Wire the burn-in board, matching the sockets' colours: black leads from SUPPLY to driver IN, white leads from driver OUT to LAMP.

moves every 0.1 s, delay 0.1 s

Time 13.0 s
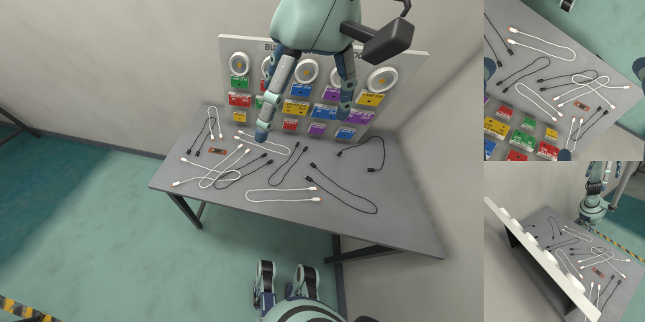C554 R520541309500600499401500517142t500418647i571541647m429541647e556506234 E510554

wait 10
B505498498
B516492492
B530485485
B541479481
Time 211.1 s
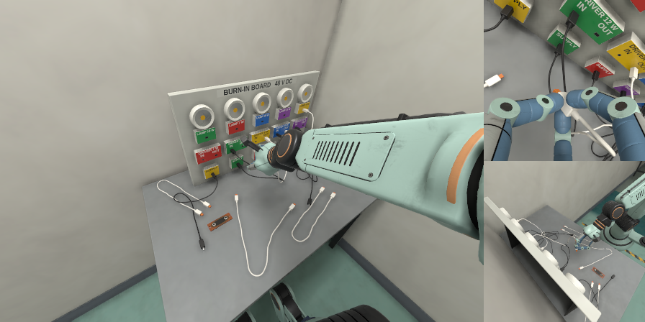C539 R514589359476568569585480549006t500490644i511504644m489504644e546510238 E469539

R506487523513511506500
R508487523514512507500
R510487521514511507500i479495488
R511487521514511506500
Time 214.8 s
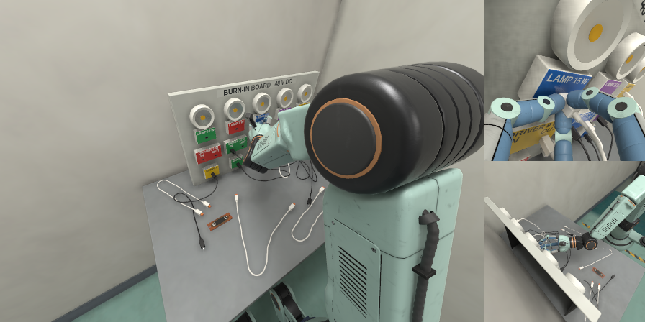C539 R522577409517502599599498483005t500492642i511505644m489505644e532517285 E469539

R497500513
hold
Rt500513492
hold
R498501511t500509494i480488486m521488486
R499501507t500503498i492496496m508496496
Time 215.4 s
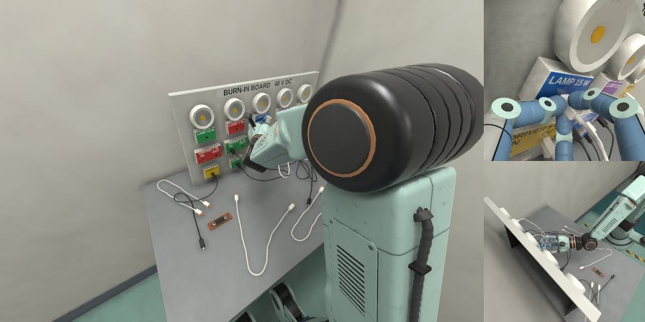C539 R522577410517502599599498483005t500494641i511507643m489506644e532518287 E469539

R500501503t500499500i501500500m499500500
R501501500t500497500i502501500m498501500
R503500497
R503500492
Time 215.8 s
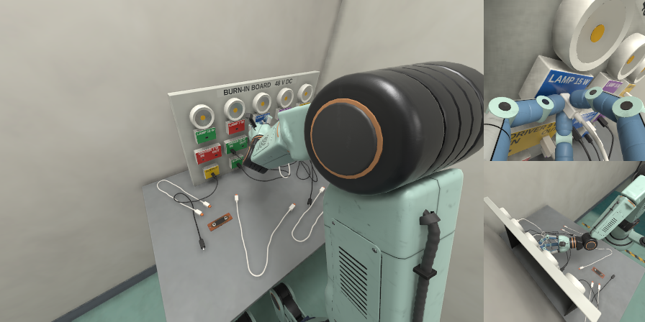C539 R522577408517502599599498483010t500491641i514507644m487507644e532517285 E469539

R503500487
R500500477
R497499471t500498501i500501501m499501501
R497500480t500494504i502502502m497502502
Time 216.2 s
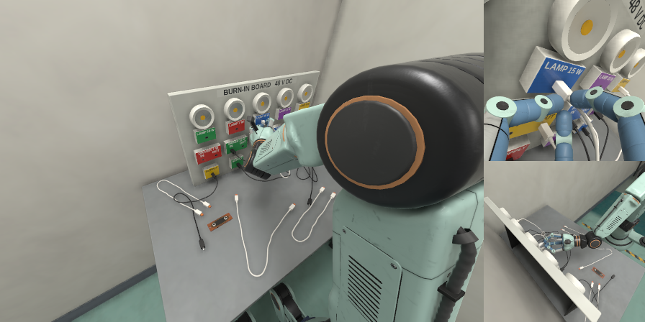C539 R523577400516502599599498484011t500491641i513508643m487507644e534515280 E469539

Rt500491504i504502502m496503502
Rt500492504i504502502
Rt500494502m498502501
R500499499m498501501
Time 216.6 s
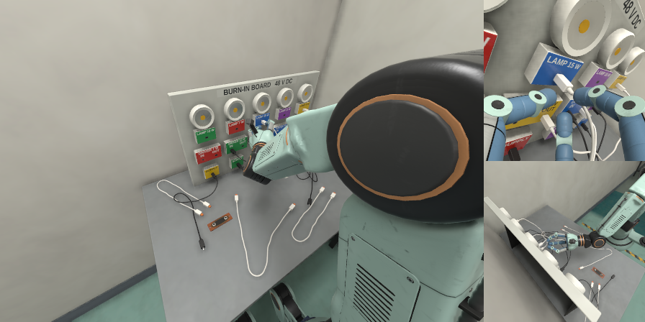C539 R522577397516502599599498484022t500481646i517510646m483510646e535514277 E469539

R500499497497500499500
R499499494493500497500
R498499489492500496500
R496500484492500496500
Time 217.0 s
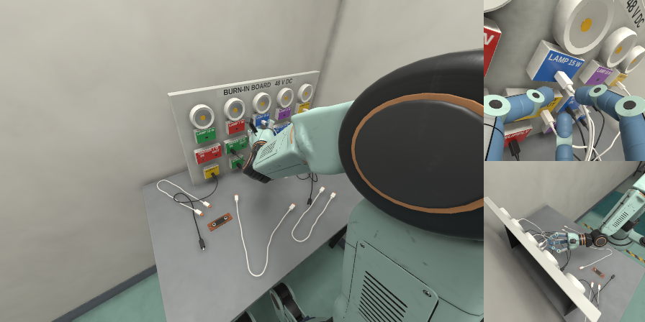C539 R522577395517508598599494484026t500479646i518511646m482510646e536513274 E469539

R495501478492502498500
R494501474493505501500
R492503473493509506500i501500500
R490505474492512510500
